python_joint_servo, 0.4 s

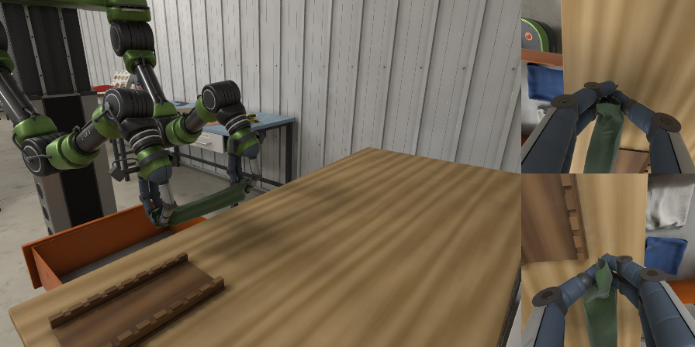R joints -15 33 88 -10 -81 -167, 685 -76 962, 0 0 -100, -100 -1 0, 0, tips 0 -13 145, 12 0 147, -12 2 147. L joints -7 33 88 -6 -81 -171, 698 160 961, -1 -1 -100, 100 6 -1, 0, tips 0 10 145, 12 0 147, -12 -3 147. Torso joints 598. Base. Camera 1269 -383 1279, -65 68 -34, 73 68 -1
right.servo_j([-0.266, 0.575, 1.529, -0.171, -1.421, -2.916])
right.gripper.move(0.000)
right.move_thumb(0.000, -0.013, 0.145)
right.move_index(0.012, 0.000, 0.147)
right.move_middle(-0.012, 0.002, 0.147)
left.servo_j([-0.117, 0.571, 1.535, -0.113, -1.418, -2.981])
left.gripper.move(0.000)
left.move_thumb(0.000, 0.010, 0.145)
left.move_index(0.012, 0.000, 0.147)
left.move_middle(-0.012, -0.003, 0.147)
torso.move(0.598)
base.move(0.000, 0.000, 0.000)

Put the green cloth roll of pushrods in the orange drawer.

right.servo_j([-0.266, 0.575, 1.531, -0.171, -1.422, -2.916])
right.move_thumb(0.000, 0.017, 0.127)
right.move_index(0.012, -0.023, 0.132)
right.move_middle(-0.012, -0.024, 0.132)
left.servo_j([-0.117, 0.571, 1.537, -0.113, -1.419, -2.980])
left.move_thumb(0.000, -0.019, 0.127)
left.move_index(0.012, 0.024, 0.132)
left.move_middle(-0.012, 0.023, 0.132)
base.move(-0.005, -0.017, 0.000)
